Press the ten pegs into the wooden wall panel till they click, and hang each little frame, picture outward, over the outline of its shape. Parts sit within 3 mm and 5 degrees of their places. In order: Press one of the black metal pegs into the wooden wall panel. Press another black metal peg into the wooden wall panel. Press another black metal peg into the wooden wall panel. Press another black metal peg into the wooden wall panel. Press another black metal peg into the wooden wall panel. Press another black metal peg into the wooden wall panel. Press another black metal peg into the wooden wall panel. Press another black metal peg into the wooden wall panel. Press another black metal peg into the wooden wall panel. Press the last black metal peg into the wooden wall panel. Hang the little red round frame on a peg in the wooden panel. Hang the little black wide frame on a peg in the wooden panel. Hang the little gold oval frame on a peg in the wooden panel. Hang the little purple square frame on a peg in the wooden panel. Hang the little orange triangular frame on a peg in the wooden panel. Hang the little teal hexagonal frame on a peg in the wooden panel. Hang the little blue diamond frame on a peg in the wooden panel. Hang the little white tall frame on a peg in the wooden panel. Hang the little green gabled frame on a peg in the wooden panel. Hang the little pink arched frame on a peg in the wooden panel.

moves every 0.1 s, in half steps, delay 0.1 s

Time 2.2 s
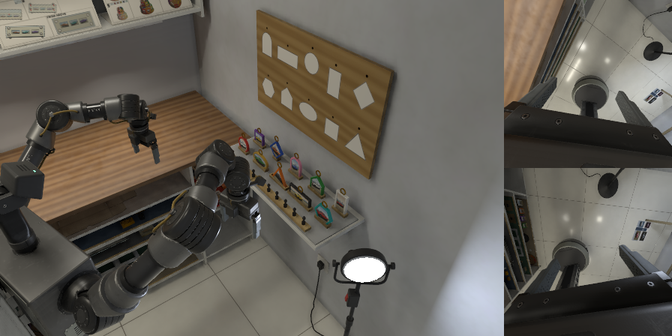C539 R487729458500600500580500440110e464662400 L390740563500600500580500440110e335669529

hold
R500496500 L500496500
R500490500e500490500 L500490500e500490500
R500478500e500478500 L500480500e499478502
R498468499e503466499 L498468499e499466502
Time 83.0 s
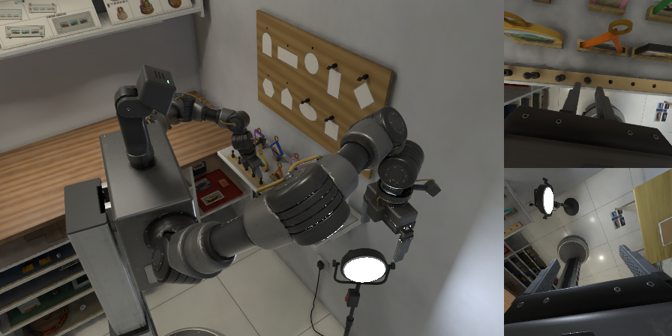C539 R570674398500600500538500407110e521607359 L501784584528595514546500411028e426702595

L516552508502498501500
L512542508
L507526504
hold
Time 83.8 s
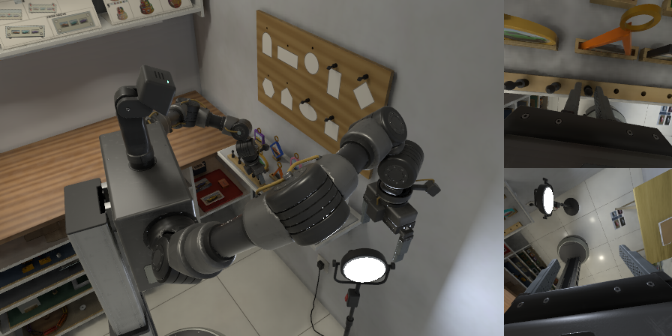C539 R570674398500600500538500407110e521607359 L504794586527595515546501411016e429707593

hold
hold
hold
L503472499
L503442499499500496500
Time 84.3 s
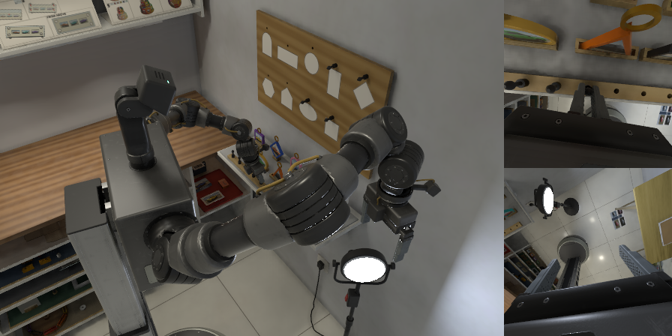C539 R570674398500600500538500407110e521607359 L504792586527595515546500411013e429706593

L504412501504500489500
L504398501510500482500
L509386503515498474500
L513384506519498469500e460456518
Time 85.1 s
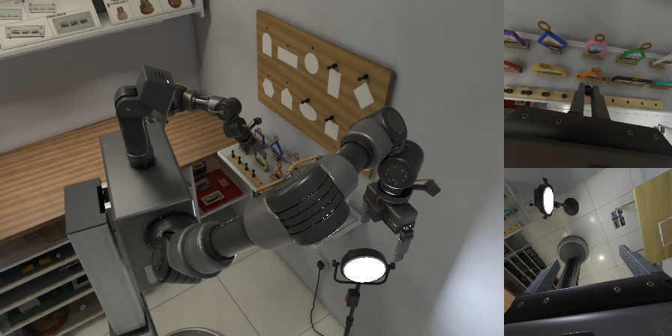C539 R570674398500600500538500407110e521607359 L508751588555577532548502412013e417691599

L530386510520498467500
L532384511520498467500
L536384512518498466500
L538384513519498464500e491482501
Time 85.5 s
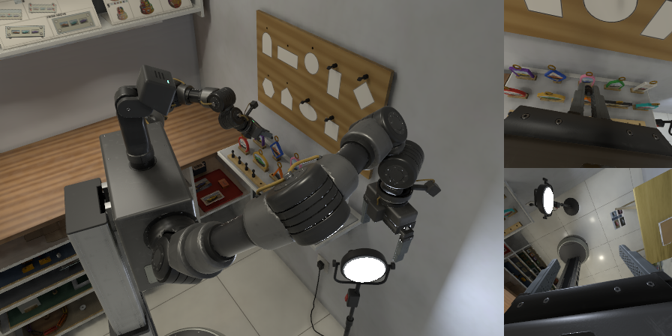C539 R570674398500600500538500407110e521607359 L515728590570557542550502413013e415687600

L536384512521498465500e491484501
L534384512521498465500
L535384510520498467500
L535382510520498467500
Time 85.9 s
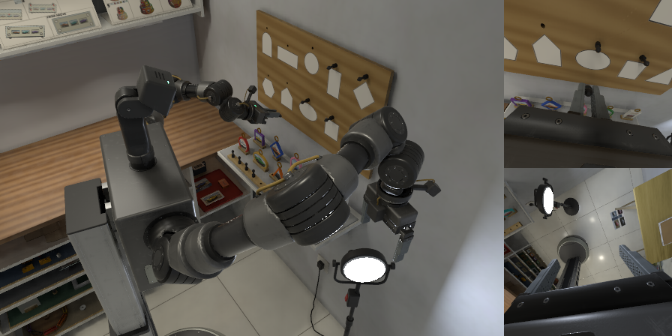C539 R570674398500600500538500407110e521607359 L522704593581532549552502414013e414685600

L533382507521498465500
L533380509521498465500
L530380510521498465500e516524495
L530378510521498465500e534524493
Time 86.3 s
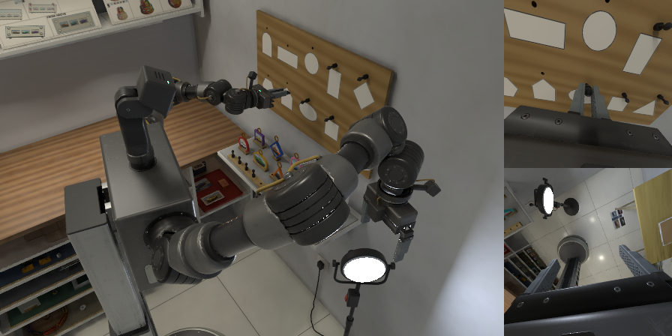C539 R570674398500600500538500407110e521607359 L529681595584506554554501416013e415689600

L530378510523498463500e552522490
L532384513522498465500
L541400522519498470500
L554422529515498475500
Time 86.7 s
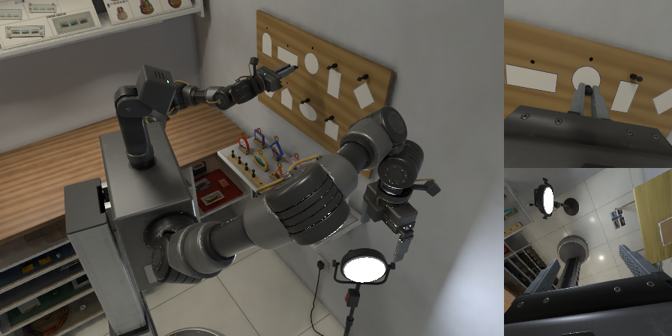C539 R570674398500600500538500407110e521607359 L536657598582479553555501416013e426691598

L551456530
L542482525
L523498514501500498500
hold
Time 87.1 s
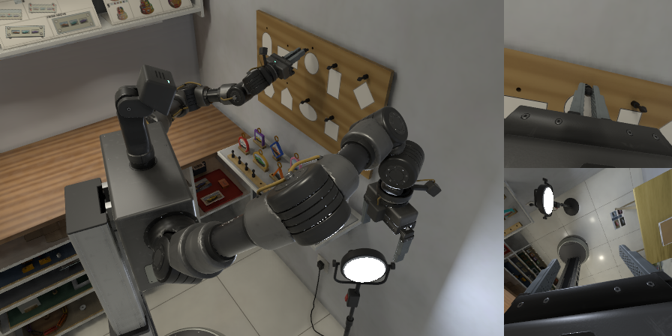C539 R570674398500600500538500407110e521607359 L545649603579470553555500417013e433692596

L500500500
hold
hold
hold
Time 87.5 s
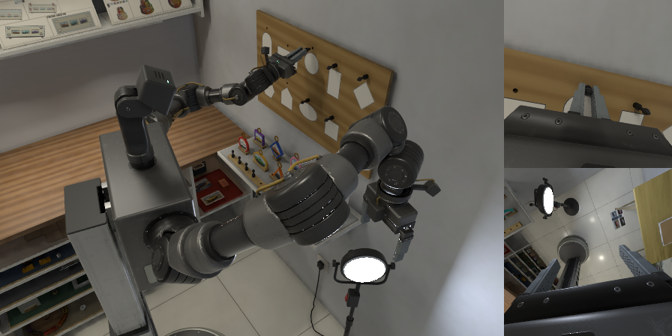C539 R570674398500600500538500407110e521607359 L545649604579469553555500417013e434692596

hold
hold
hold
L502500501500498500500
L505502504501496498500
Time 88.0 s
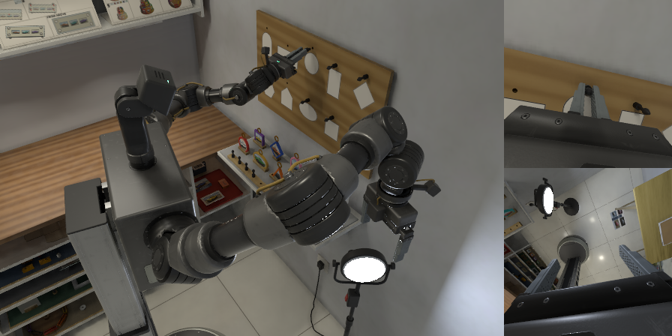C539 R570674398500600500538500407110e521607359 L546649604579469553556500417013e434692596

L509502505501496498500
L511502506
L511500506
L508500507
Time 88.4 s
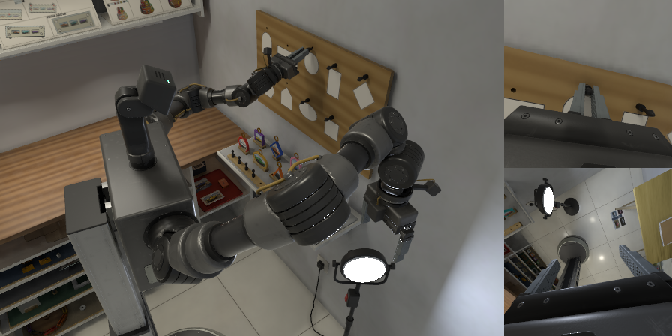C539 R570674398500600500538500407110e521607359 L548650605578469554557500418013e437693595

L508498507
L508500507
L510502508
L512502508
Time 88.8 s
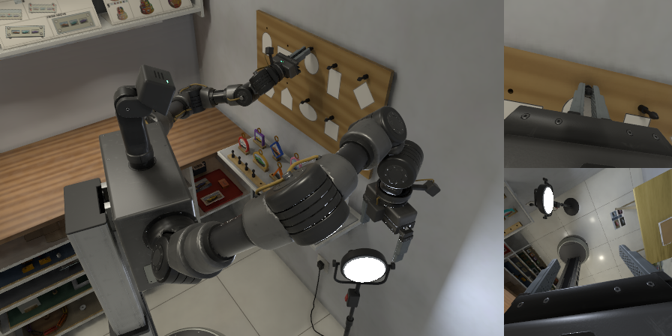C539 R569674398500600500538500407110e521607359 L549649606578468554557500418013e437693594

L516504510
L516504510
L517506512
L520506515e509494499
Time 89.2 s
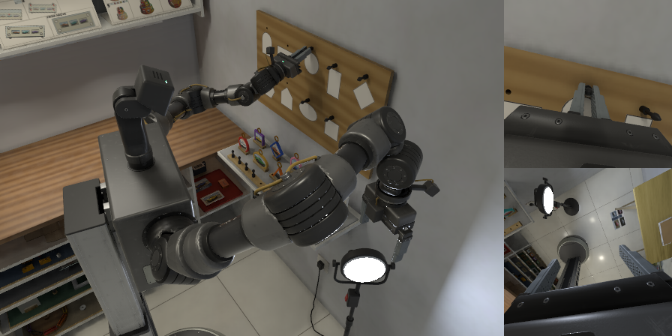C539 R569674398500600500538500407110e521607359 L550649606578468554557500418013e438694594

L524508517e511496498
L524510517e511496498
L524510517
L527512520
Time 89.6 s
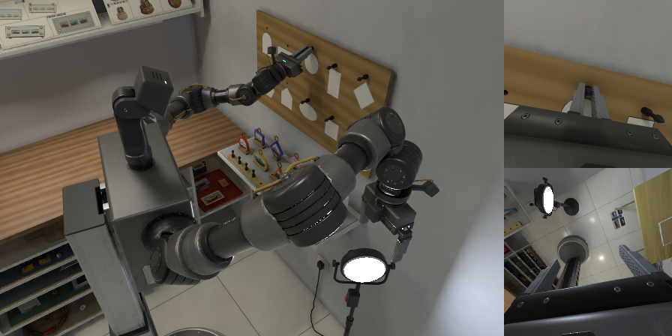C539 R568674397500600500538500407110e521607359 L551649607578467554557499418013e439693594

L531512521
L512508508499500502500
hold
hold
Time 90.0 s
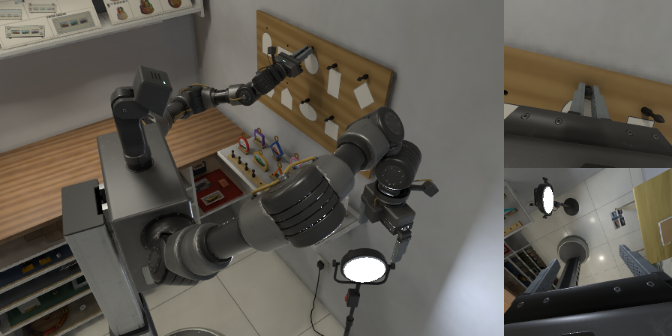C539 R569674398500600500538500407110e521607359 L551649607578467554557499418013e439693594

hold
hold
hold
L509504505499498502500
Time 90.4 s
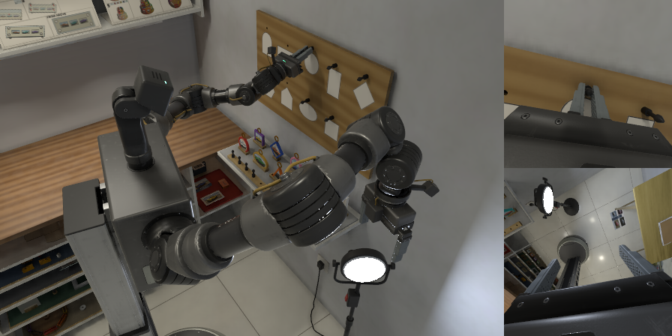C539 R569674398500600500538500407110e521607359 L551649607578467554557500418013e439693594

L503502503
R505502504
L501502503
hold
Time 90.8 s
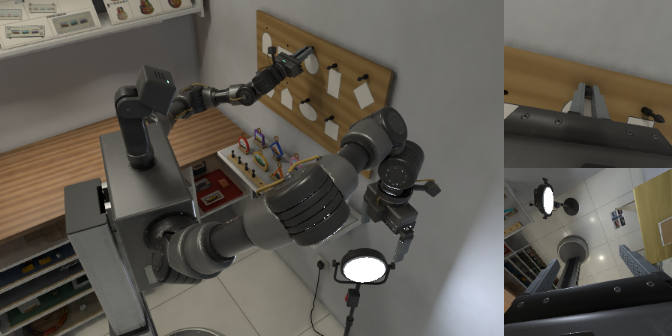C539 R570674398500600500538500407110e521607359 L551649607578468554557500418013e439693594

hold
L501502503499500502515
hold
hold
hold
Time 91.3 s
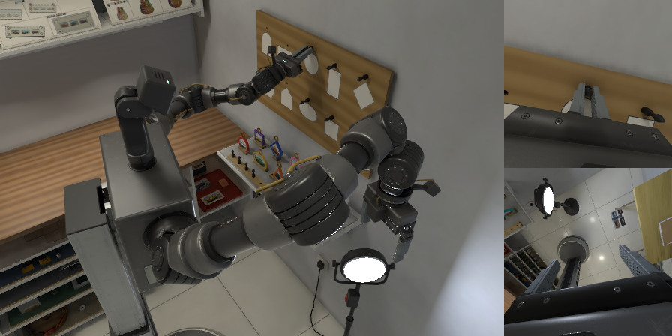C539 R570674398500600500538500407110e521607359 L551650607578468554557500418026e439693594

L497502497
L474508483
R499500497 L453520469499500504500
L441550469492500512500
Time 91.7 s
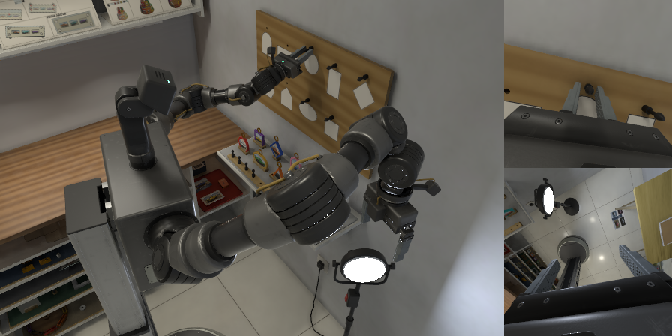C539 R570674398500600500538500407110e521607359 L548651606578469554557500418028e435694595

L439582479484500522500e433498517
L444604489480500529500
L451612494478500533500
L455620495478500535500
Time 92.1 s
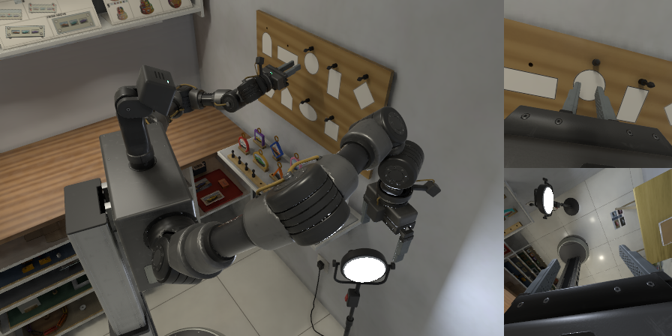C539 R570674398500600500538500407110e521607359 L536668601582488557557500418028e421694598

L455616495478500533500
L453616495478500533500e455476508
L451620496478500535500e470474507
L450620498478500535500
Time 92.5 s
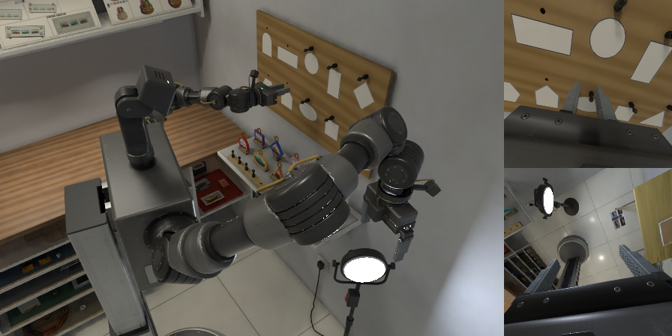C539 R570674398500600500538500407110e521607359 L527692600581515556557501418028e411690600

L450620498476500534500
L450622498475500536500
L449620495477500537500
L449620495477500537500
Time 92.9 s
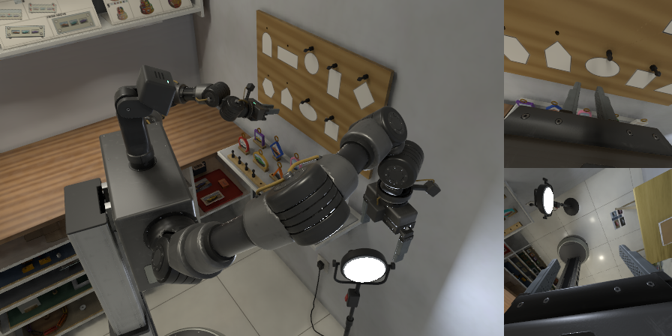C539 R570674398500600500538500407110e521607359 L517716599575542552556500417028e409689600

L449618493476500534500
L449614493476500534500
L448616493478500535500e498506499
L448614493478500535500
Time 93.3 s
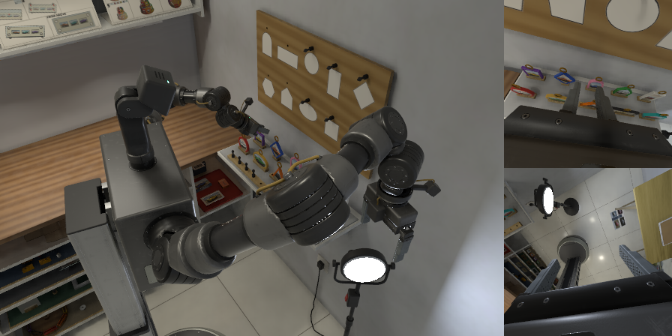C539 R570674398500600500538500407110e521607359 L506739598562566543556500417028e408691599

L446614492478500535500
L450610491478502533500
L452610492478502533500
L465608497478500533500
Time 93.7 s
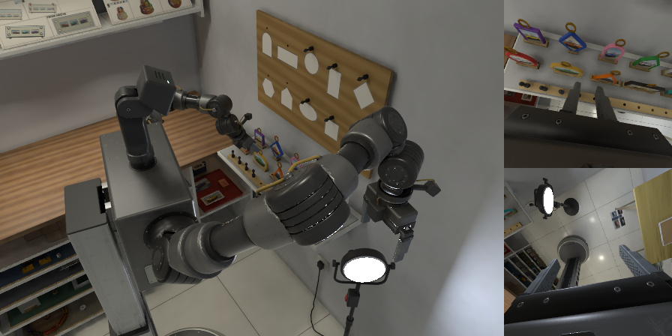C539 R570674398500600500538500407110e521607359 L496763596544584531556501417028e409695599

L480600502479500531500
L495578502483500524500
L503554503489500515500
L504528501495500509500
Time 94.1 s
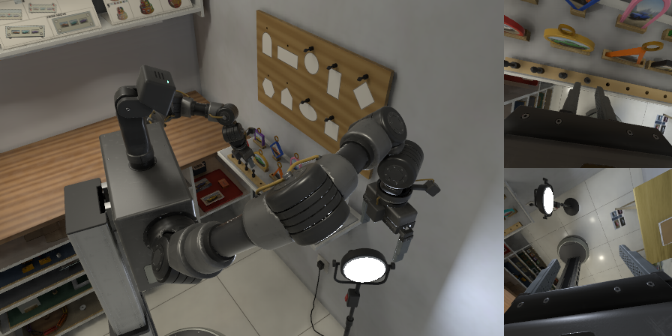C539 R570674398500600500538500407110e521607359 L492781596527594518555500417028e416701597

hold
L500498500
hold
hold
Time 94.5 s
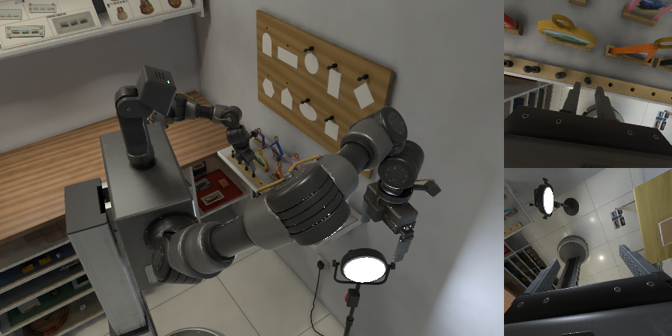C539 R570674398500600500538500407110e521607359 L493783597525595517555501417028e417702596

hold
hold
L507522504500500500496
L512544508501500498500
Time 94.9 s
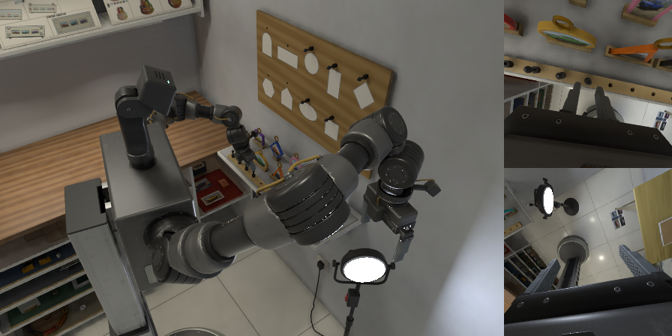C539 R570674398500600500538500407110e521607359 L493784597525595517555501417028e418703596

L514552509
L511544506
L507526504
Le502498501
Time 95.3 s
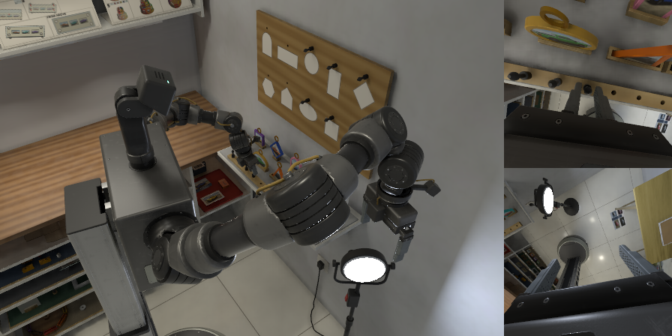C539 R570674398500600500538500407110e521607359 L495793598525595517555500417024e420707594

hold
L499498497501500498476
hold
L500500500
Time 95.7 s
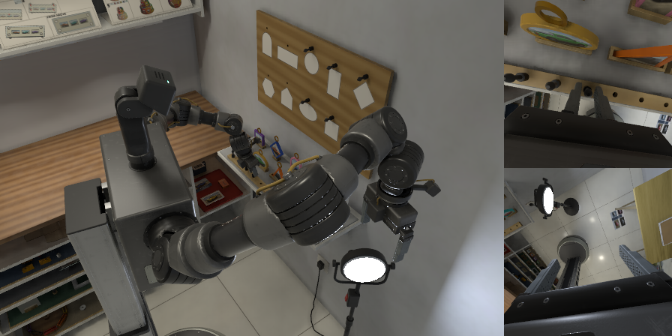C539 R570674398500600500538500407110e521607359 L496794598526595518555500417020e420707594

hold
hold
hold
L500470500500498500500
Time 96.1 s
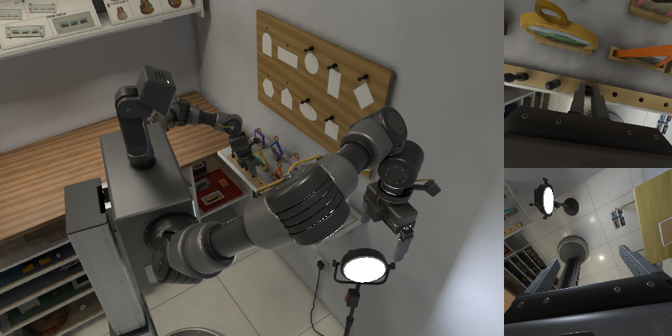C539 R570674398500600500538500407110e521607359 L495793598526595517556500417013e420707594

L502440501501498498500
L503414503508500490500
L505408504516500478500
L506410506519500469500
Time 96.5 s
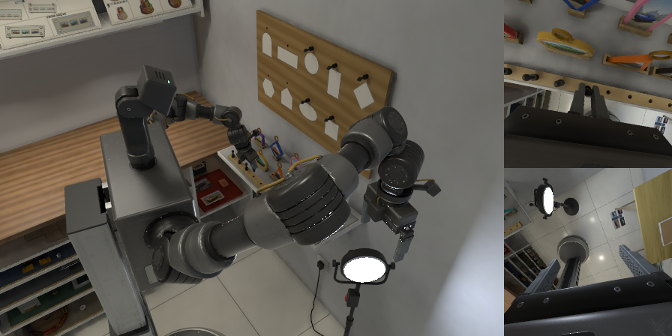C539 R570674398500600500538500407110e521607359 L496779599533592523556500417013e415700597

L509414510521500465500
L512418515522500465500
L516422516522500465500
L517424518522500465500
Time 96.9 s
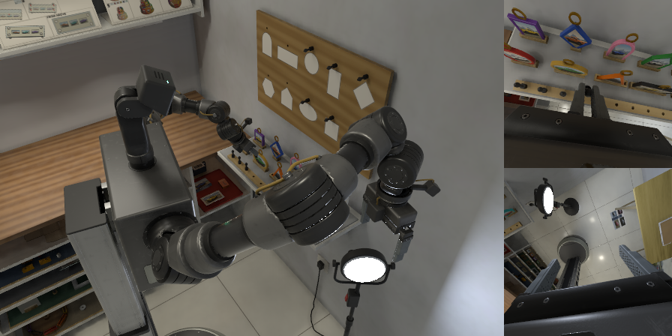C539 R570674398500600500538500407110e521607359 L499762602553577536556500417013e403695598

L519422519522500465500
L519422524522500465500
L519424525525500464500
L520424528525500464500
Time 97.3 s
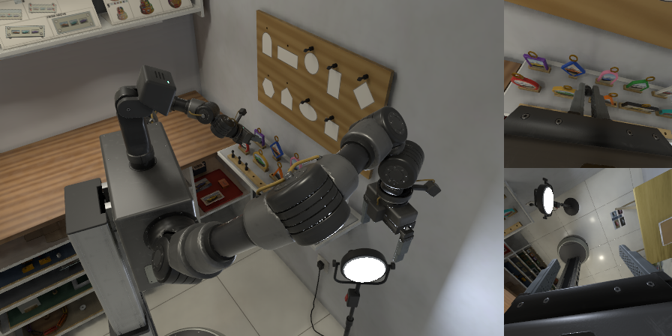C539 R570674398500600500538500407110e521607359 L503746606569555547556499417013e394691598

L521426531523500463500
L524424536523502463500
L525426538525500464500e501510498
L527426539525500464500e513518498
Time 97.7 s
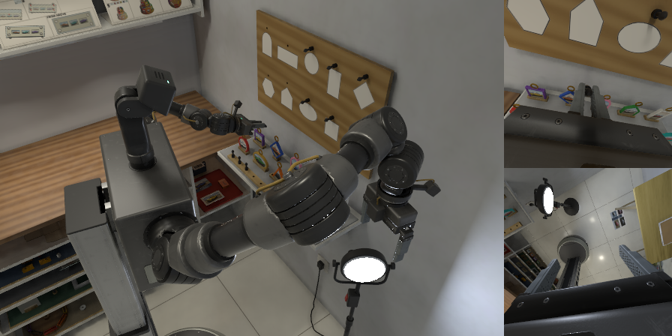C539 R570674398500600500538500407110e521607359 L507731613580529553556499417013e391692597

L528424537525500464500e516526497
L525426538525500464500
L524428536525500464500
L524426536523500463500
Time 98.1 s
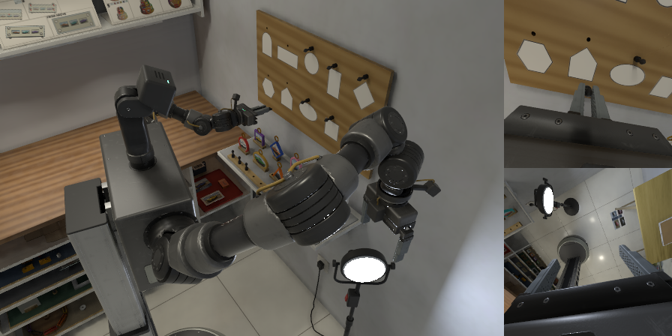C539 R570674398500600500538500407110e521607359 L513714622583496556556499417013e395697597

L526428536522500465500
L538434543522500467500
L550444547518500472500
L551466543510500482500
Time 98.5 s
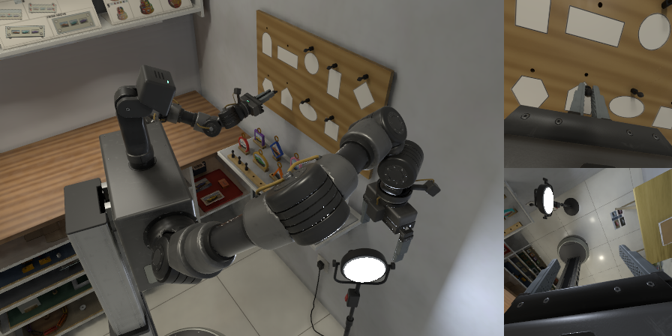C539 R570674398500600500538500407110e521607359 L519702629580473553555499417013e404705596

L544484532
L526498515
hold
L498500499
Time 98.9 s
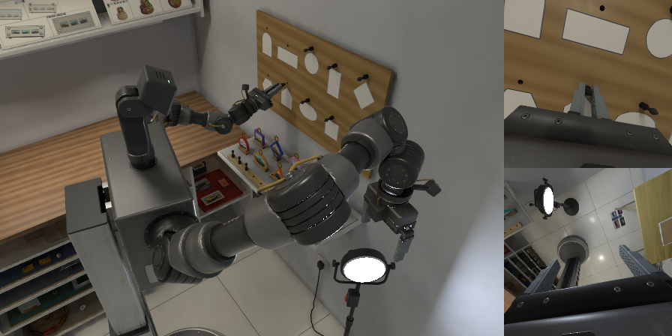C539 R570674398500600500538500407110e521607359 L525700634579469553555499417013e410707595

hold
hold
hold
hold
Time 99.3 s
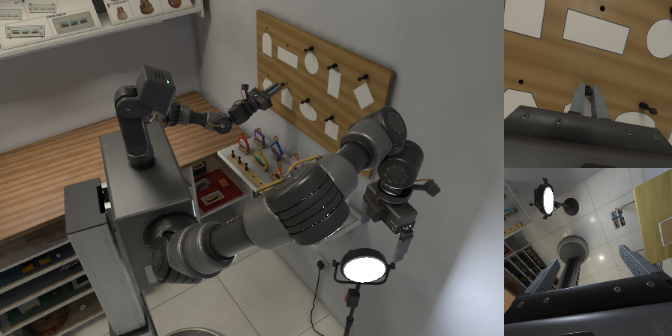C539 R570674398500600500538500407110e521607359 L525700634579470553555499417013e410707595

hold
hold
L502498501503500499500
L506498502503500497500
L509500503
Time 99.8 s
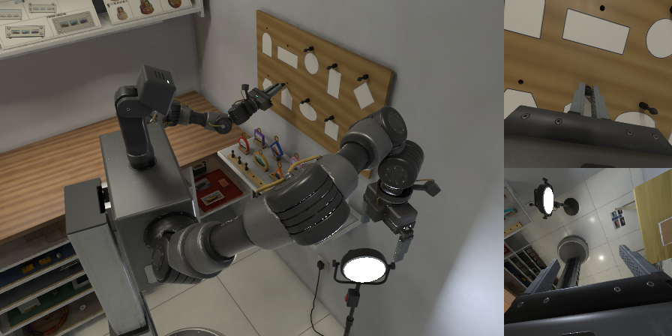C539 R570674398500600500538500407110e521607359 L526700634579468553555499417013e410708595

L511500506
L511500506
L508500507
L508500507
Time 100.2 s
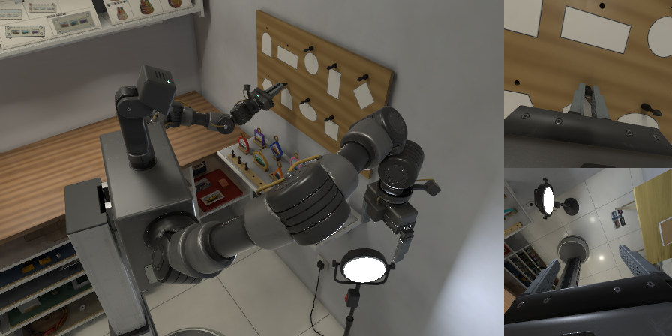C539 R570674398500600500538500407110e521607359 L528701635579468553555499417013e413709594

L511498506
L511500506
L512502508e515498501
L514504509
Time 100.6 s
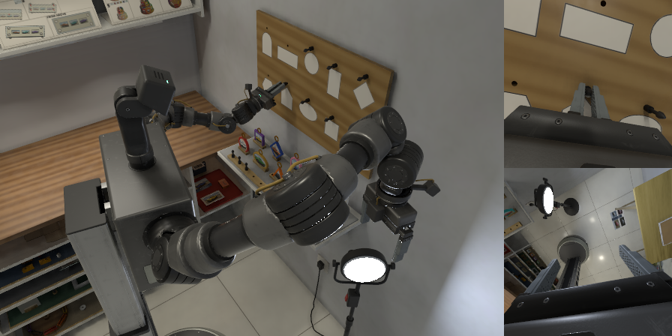C539 R569674398500600500538500407110e521607359 L529700636579467552555499417013e414709594

L516504510
L520506511
L521506513
L523506514
